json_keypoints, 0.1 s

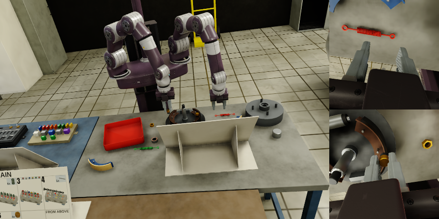R 338 20 1001, 1 0 -100, -30 -95 0, 17. L 351 309 939, -24 8 -97, -30 -95 -1, 47. Base. Camera 1500 -162 1773, -83 12 -55, 23 96 -15
{"right": {"points": [337.2, 19.2, 1120.9, 343.4, 37.1, 1001.0, 332.3, 2.0, 1000.8]}, "left": {"points": [379.4, 299.5, 1055.5, 340.9, 277.1, 939.1, 360.8, 340.9, 939.5]}, "base": [0.0, 0.0, 0.000]}

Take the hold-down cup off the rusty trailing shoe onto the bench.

{"right": {"points": [338.4, -23.1, 1103.0, 341.7, -13.9, 982.9, 335.6, -33.0, 983.0]}, "left": {"points": [383.2, 257.8, 1092.2, 351.5, 240.5, 975.0, 366.4, 289.3, 974.8]}, "base": [0.0, -0.2, 0.000]}
